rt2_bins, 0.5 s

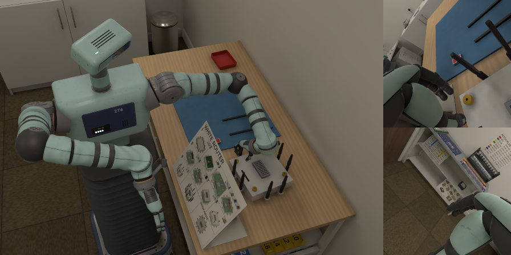R 476 41 349, 0 0 -100, 100 0 0, 81, tips 13 -10 103, 18 89 104, 3 90 105. L 223 512 126, 2 -8 -100, 95 31 0, 33, tips 13 -17 104, 18 -62 105, 3 -62 105. Base. Camera 1042 -99 1405, -61 27 -74, 38 93 2

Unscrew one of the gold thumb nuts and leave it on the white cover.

0 128 128 128 128 128 128 0 128 128 128 128 128 128 128 128 128 109 122 106 126 127 66 150 128 128 128 128 128 128 128 128 128 128 128 128
